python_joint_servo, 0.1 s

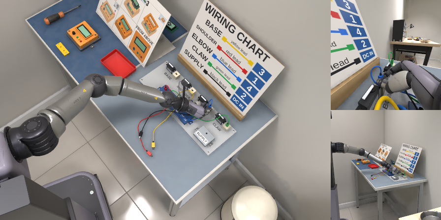R joints 68 46 -55 65 46 -2 109, 70 -796 44, 16 -76 -63, -94 -30 13, 0, tips 18 32 103, 13 51 106, 6 38 53, -8 36 47. Torso joints 810. Base. Camera -394 -377 1286, 38 -18 -91, -38 -93 2
arm.servo_j([1.186, 0.803, -0.952, 1.138, 0.807, -0.040, 1.897])
arm.gripper.move(0.000)
arm.move_thumb(0.018, 0.032, 0.103)
arm.move_index(0.013, 0.051, 0.106)
arm.move_middle(0.006, 0.038, 0.053)
arm.move_ring(-0.008, 0.036, 0.047)
torso.move(0.810)
base.move(0.000, 0.000, 0.000)

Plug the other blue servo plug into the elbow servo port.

arm.servo_j([1.104, 0.765, -0.984, 1.114, 0.836, -0.090, 1.942])
arm.move_thumb(0.016, 0.051, 0.095)
arm.move_index(0.017, 0.027, 0.095)
arm.move_ring(-0.008, 0.036, 0.048)
